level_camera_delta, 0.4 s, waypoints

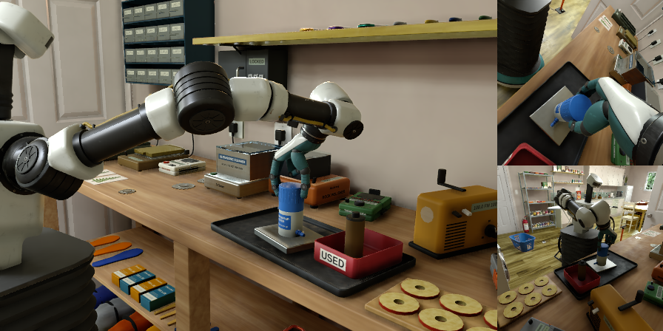R 100 281 991, 7 99 -8, -72 11 69, 51, tips 15 13 124, 24 79 126, 6 79 126, -10 43 56, -22 42 51. Base. Camera 1307, 0 22 98, 100 -1 0

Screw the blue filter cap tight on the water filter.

R500503500501580499485t504521497i499488498m500488497r500500500l501499500 B500500500
